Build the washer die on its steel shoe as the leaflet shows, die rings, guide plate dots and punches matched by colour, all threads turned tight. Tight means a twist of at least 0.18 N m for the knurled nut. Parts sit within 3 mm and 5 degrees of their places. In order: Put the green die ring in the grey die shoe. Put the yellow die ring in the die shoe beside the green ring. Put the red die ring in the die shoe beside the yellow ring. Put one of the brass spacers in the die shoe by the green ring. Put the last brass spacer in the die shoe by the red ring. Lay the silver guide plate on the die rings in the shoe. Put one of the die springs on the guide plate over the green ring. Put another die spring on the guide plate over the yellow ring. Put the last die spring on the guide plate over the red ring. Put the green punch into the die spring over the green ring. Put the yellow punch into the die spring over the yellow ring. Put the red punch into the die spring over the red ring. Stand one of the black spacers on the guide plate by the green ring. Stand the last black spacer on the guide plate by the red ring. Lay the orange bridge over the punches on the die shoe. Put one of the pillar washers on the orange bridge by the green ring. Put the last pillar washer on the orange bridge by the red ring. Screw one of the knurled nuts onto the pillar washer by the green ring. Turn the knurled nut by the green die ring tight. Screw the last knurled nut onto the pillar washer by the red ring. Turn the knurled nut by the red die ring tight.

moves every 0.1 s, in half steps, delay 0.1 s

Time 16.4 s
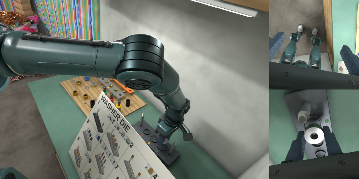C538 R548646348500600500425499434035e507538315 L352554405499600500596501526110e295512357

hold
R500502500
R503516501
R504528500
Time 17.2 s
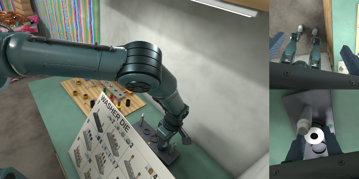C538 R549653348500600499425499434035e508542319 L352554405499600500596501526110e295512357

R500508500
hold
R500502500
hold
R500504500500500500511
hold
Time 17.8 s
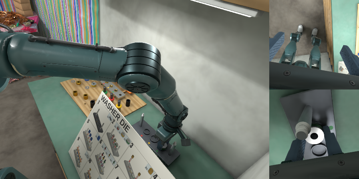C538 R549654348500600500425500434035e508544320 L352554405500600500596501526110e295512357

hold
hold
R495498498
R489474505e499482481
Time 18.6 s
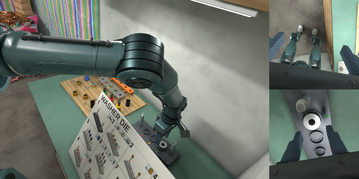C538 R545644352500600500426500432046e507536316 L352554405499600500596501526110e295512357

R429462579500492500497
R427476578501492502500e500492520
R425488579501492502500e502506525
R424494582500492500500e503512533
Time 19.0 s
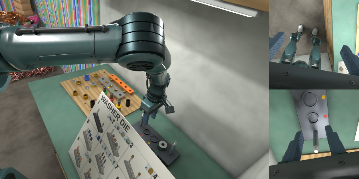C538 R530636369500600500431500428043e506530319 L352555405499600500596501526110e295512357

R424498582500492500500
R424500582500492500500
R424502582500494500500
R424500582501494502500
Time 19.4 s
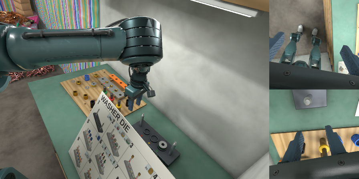C538 R513635386500600500435500424043e507534327 L352554405499600500596501526110e295512357

R425500581501492502500
R425500581500492500500
R424500582500492500500
R424500582502492499500
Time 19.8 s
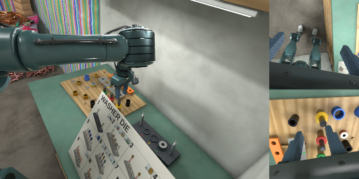C538 R497635404500600499439499421043e506542340 L352554405499600500596501526110e295512357

R425500581502492499500
R424502582500492500500
R424506582500492500500
R425512581500492500500e450540577
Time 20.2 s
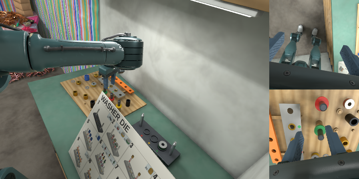C538 R480635422500600500444500417043e500553355 L352554405499600500596501526110e295512357

R427518578500492500500e443536576
R427528578502492499500e434536575
R432540572502492499500
R449550554500494500500
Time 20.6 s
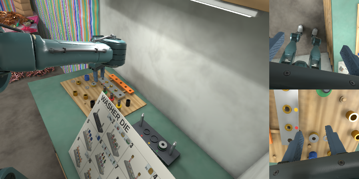C538 R464639440500600500449500414043e487562372 L352554405499600500596501526110e295512357

R468552533
R487534516
hold
hold
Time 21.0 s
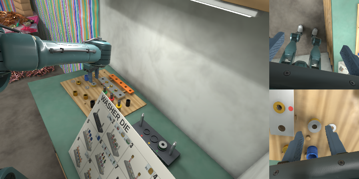C538 R456649448500600499452499412043e476568380 L352555405499600500596501526110e295512357

hold
hold
hold
R499520498
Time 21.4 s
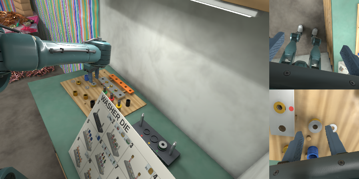C538 R456649448500600500452500412043e476568380 L352554405499600500596501526110e295512357

R498538496500498500500
R498542496
R499532498
R500518500
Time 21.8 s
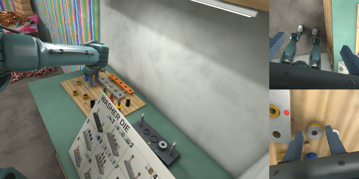C538 R456656447500600499452500412043e474571381 L352555405499600500596501526110e295512357

R500506500
hold
R500500500500500500477
hold
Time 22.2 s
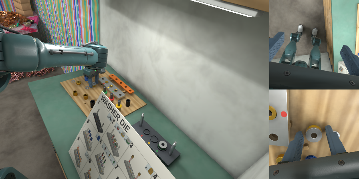C538 R455657447500600500452500412043e473572381 L352554405499600500596501526110e295512357

hold
hold
hold
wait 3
R505474496
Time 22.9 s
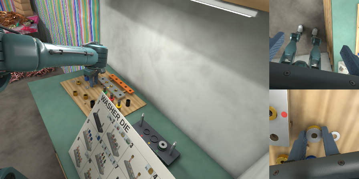C538 R456657447500600499452500412029e473572381 L352554405499600500596501526110e295512357

R513448490501502502500
R537438474501506502500
R559444456500506500500
R576456444500508500500
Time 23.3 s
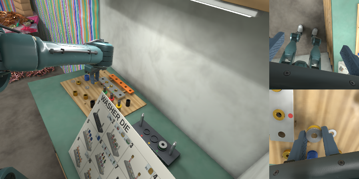C538 R459649445500600500451500413029e480567377 L352554405500600500596501526110e295512357

R583470444500508500500
R586480447500508500500
R589486448498508501500
R589492448498508501500
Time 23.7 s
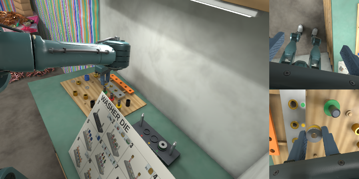C538 R477641433500600501446501416029e494559364 L352554405500600499596501526110e295512357

R589498448500508500500
R591500447500508500500
R590500445500508500500
R587500444499508498500
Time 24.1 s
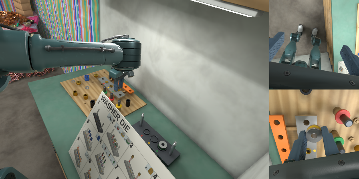C538 R497640421500600500441500419029e501553353 L352554405500600500596501526110e295512357

R586500440499508498500
R584500437500508500500
R581498434500508500500
R575498430500508500500
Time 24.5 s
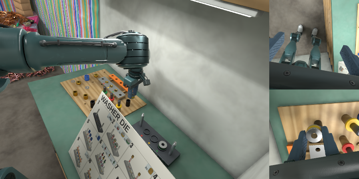C538 R513640410500600500436500423029e504546345 L352554405500600500596501526110e295512357

R568500424500508500500
R563502417500508500500e507474460
R554502412500508500500
R544506408500508500500
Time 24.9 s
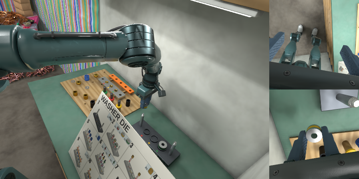C538 R531641392500600500431500427029e506540337 L352555405500600500596501526110e295512357

R538508404498508501500
R528512402498508501500
R520516403500506500500
R512522419500504500500
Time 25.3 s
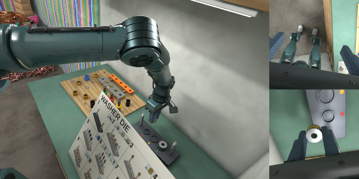C538 R539642374500600500427500431029e506534330 L352554405500600500596501526110e295512357

R506522441500504500500
R502514469
R500504489
hold
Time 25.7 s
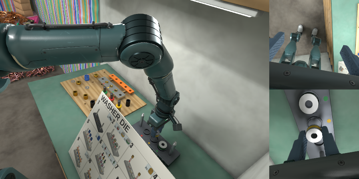C538 R541646358500600500425500434029e506533326 L352554405499600500596501526110e295512357

R500500500
R500502500
R500514500
R500528500
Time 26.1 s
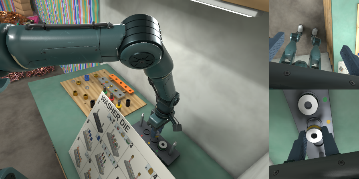C538 R541647357500600500425500434029e506533326 L352554405499600500596501526110e295512357

R500530500
R500524500
R500518500
R500514500
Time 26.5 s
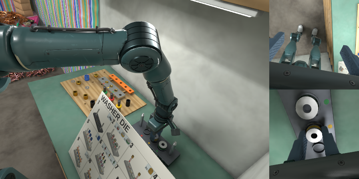C538 R541653357500600500425500434029e507537329 L352554405499600500596501526110e295512357

R500508500
hold
hold
R500502500500500500511
hold
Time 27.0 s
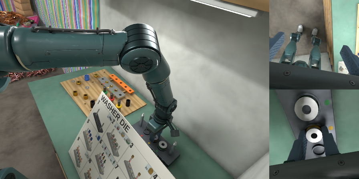C538 R541654357500600500425500434029e507538330 L352554405500600500596501526110e295512357

hold
hold
R497492499
R497470499
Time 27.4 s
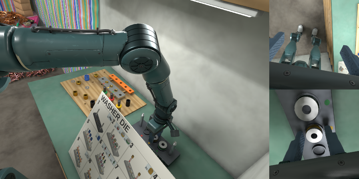C538 R541655357500600500425500434040e507538330 L352555405499600500596501526110e295512357

R485460500
R459470500500502500500
R432482504500504500500e495464487
R412488513500506500500
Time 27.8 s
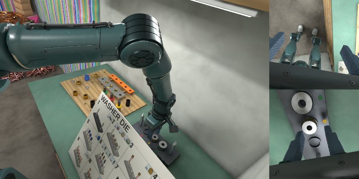C538 R536648357500600500425500434040e506532326 L352554405499600500596501526110e295512357

R404490525500506500497
R402494536500508500500
R406496546500508500500
R412498554501508502500
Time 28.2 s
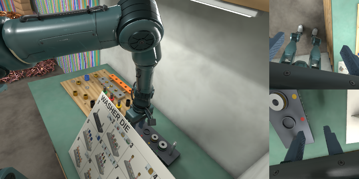C538 R517646362500600500422500438037e504524330 L352554405499600500596501526110e295512357

R417500561501508502500e501516523
R419500566500508500500e505530517
R423500569500508500500
R423502571500508500500
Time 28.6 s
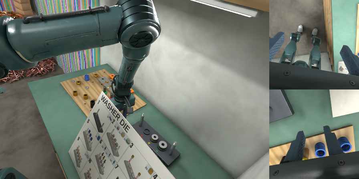C538 R498646375500600500419500442037e504527335 L352555405499600500596501526110e295512357

R424506573500508500500
R425508570500508500500
R430508562500506500500
R442512548501504502500
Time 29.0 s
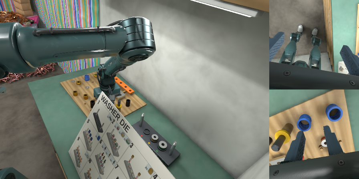C538 R481647390500600500415500447037e505539342 L352554405499600500596501526110e295512357

R460512530
R484506513
hold
R500500500
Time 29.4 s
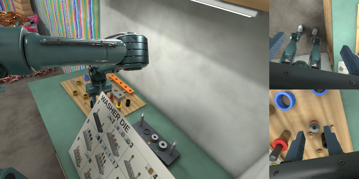C538 R472649397500600500414499448037e504548346 L352554405499600500596501526110e295512357

hold
R499510498
R499530498
R497540499
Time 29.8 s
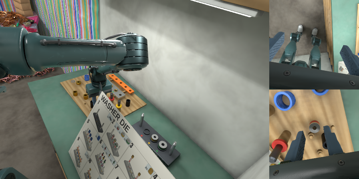C538 R472650397500600500415500448037e504548346 L352554405499600500596501526110e295512357

R498538501
R500526500
hold
R500502500
